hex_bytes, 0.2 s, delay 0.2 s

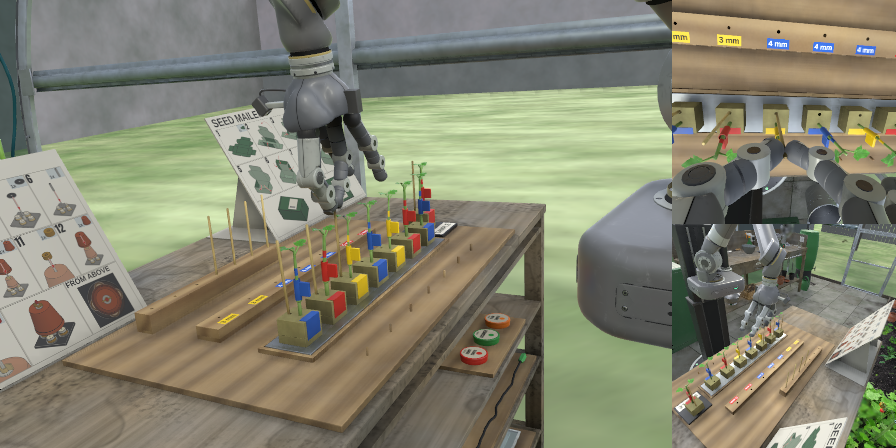R -23 204 908, 6 99 10, 47 -12 87, 0, tips 0 -12 176, 30 114 166, 0 11 178, -30 106 171. Camera 381, -2 26 96, 100 8 0

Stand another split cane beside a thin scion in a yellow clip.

80B7EC85E800800800FFF800800800800800800800800800800800800
